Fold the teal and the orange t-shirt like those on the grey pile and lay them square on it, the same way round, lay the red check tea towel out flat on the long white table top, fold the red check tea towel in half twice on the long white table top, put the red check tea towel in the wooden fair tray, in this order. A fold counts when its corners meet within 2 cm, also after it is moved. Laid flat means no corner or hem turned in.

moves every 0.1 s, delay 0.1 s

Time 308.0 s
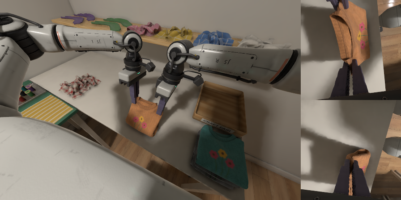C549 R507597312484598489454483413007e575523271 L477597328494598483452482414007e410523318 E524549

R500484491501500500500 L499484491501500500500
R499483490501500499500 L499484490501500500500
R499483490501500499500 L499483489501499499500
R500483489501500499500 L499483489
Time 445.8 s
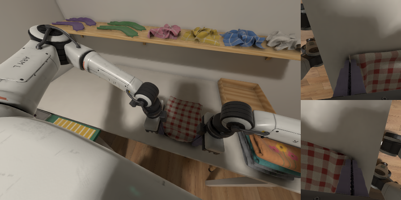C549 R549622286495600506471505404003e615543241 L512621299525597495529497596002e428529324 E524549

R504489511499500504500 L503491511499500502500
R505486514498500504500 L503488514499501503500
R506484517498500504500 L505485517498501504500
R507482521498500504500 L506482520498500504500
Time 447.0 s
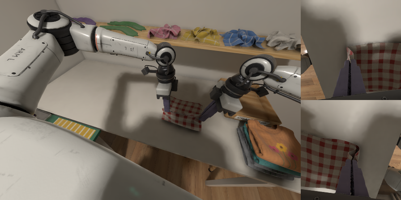C549 R557602308481598498472493404003e611537246 L519602320515598488530507595002e435522324 E524549

R505490513499500500500 L505489513e506494499
R504491511499500500500e493492508 L504491511499500500500e503495499
R503493509 L503493509
R502497505 L501497505
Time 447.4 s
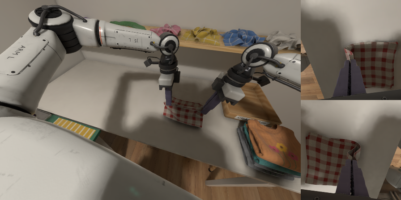C549 R559597314481598496472490404003e608534251 L520597326514598486530510595002e438520324 E524549

hold
R501500500500500500500 L500500500
hold
R500500500 L500500500
L500500500499501501500
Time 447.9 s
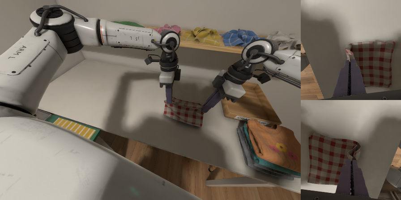C549 R559596315480598495472490404003e607533251 L521596327514598485530510595002e438520324 E524549

hold
L500500500500500500500
hold
hold
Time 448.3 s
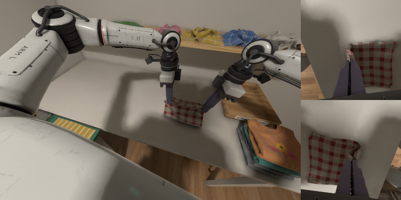C549 R559596315481598495472490404003e607533251 L521596327513598485531511594002e439520324 E524549

R501494502501500500500 L500495502501500500500
R502489504502500499500 L501489504503500499500
R502485505503501499500 L501485505504499499500
R501483506504501499500 L501483506504499499500
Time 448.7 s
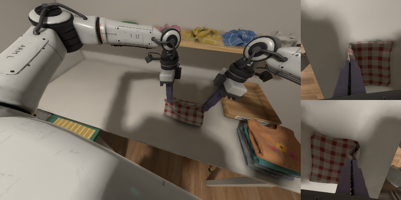C549 R560594316481598497472492404003e607532251 L521594328514598487531508595002e438519324 E524549

R503480508505501498500 L502481507504499499500
R503478509505501498500 L503479509505499499500
R503478510505501498500 L503477510506499499500
R504477512506501498500 L503476511506499498500
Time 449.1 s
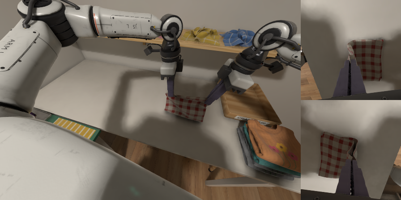C549 R561586319483599504471499404003e607528251 L522586331516599494529501596002e437515323 E524549

R504475513506501498500 L504475512506499498500
R504474515506501498500 L504475515506499498500
R506475517506501498500 L505475517507499498500
R506474519507501498500 L506474519507499498500e503486495
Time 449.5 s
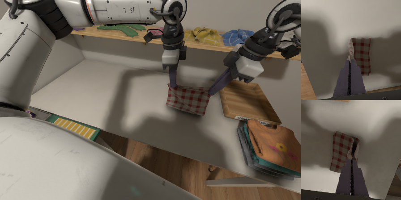C549 R562575325486598513469508405003e606523251 L524575337519598503528492596002e437510321 E524549

R506474520507501498500 L506474519507499499500e505486495
R506475519507501498500 L506475519507498498500e506489496
R505478517507501498500 L505478517506499498500e503491496
R505481514506501498500 L504481515506499498500
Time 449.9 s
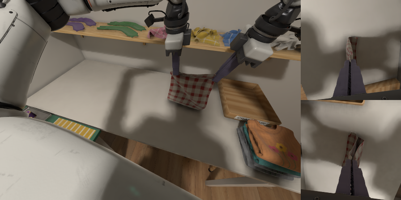C549 R565564333489597523468518407003e603518252 L526564345521597513525481595002e439505319 E524549

R504483511505501498500 L503483512505499499500
R502485509504501499500 L503485509504499499500
R502488507504501499500 L502488507504499499500
R502489506503501499500 L502489505503500499500
